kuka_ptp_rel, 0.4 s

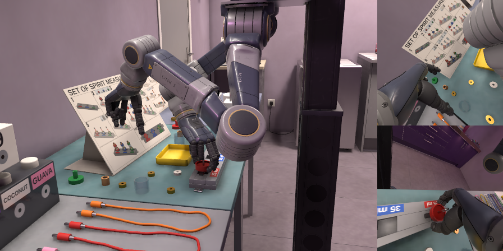R joints -17 56 -81 77 85 -67 -57, 204 202 54, 0 0 -100, -79 62 0, 54, tips 15 12 124, 24 81 126, 6 81 126, -10 41 66, -22 39 60. L joints 88 49 -74 120 69 -85 -16, 393 269 178, 0 0 -100, -82 57 0, 96, tips 15 12 123, 24 -105 124, 6 -106 125, -10 -40 70, -22 -39 64. Torso joints 655. Base. Camera -16 1117 447, 26 -92 -28, -96 -26 -4

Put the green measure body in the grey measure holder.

R: PTP_REL {A1 0.06, A2 1.72, A3 1.29, A4 2.12, A5 0.49, A6 -1.84, A7 2.38}
R: GRIP(54.5)
L: SET_ring({ring_x 0.3, ring_y -0.6, ring_z -2.9})
L: SET_little({little_x 0.8, little_y 0.5, little_z -1.0})
